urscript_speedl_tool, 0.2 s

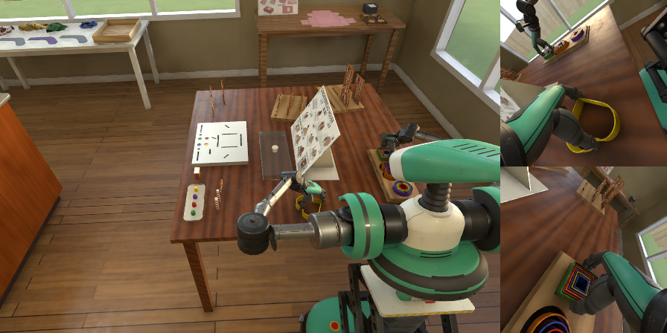R 648 993 1156, 1 100 -1, 2 1 100, 69, tips 15 4 124, 24 89 125, 6 89 125, -10 43 56, -22 42 51. L 233 1005 843, 1 100 0, -90 1 -43, 88, tips 15 4 125, 24 -99 126, 6 -100 125, -10 -40 62, -21 -39 56. Base. Camera 1033, -2 68 73, 100 3 0

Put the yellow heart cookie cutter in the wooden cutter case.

speedl(in_tool([0.000, 0.001, 0.016, 0.00, 0.00, 0.00]), a=5) # right
rq_move(110) # right
set_thumb([-0.003, -0.050, 0.001]) # right
set_index([0.001, 0.024, 0.000]) # right
set_middle([0.002, 0.023, 0.003]) # right
set_ring([0.000, 0.000, 0.000]) # right
set_little([0.000, 0.000, 0.000]) # right
speedl(in_tool([0.000, 0.000, 0.000, 0.00, 0.00, 0.00]), a=5) # left
rq_move(60) # left
set_thumb([0.000, 0.000, 0.000]) # left
set_index([0.000, 0.000, 0.000]) # left
set_middle([0.000, 0.000, 0.000]) # left
set_ring([0.000, 0.000, -0.007]) # left
set_little([0.000, 0.000, 0.000]) # left
set_base([0.000, 0.000, 0.00])
